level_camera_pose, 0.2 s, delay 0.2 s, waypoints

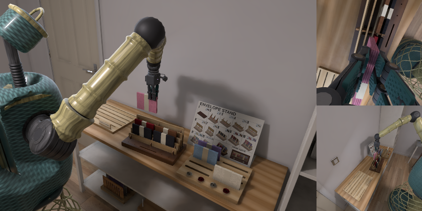R -14 615 1323, 0 100 -2, -50 -2 -87, 12. Base. Camera 1744, 1 45 89, 100 -3 0
R496654581500600498450498413012 B500500500

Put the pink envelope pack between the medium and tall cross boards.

R496667581500600498450498413000
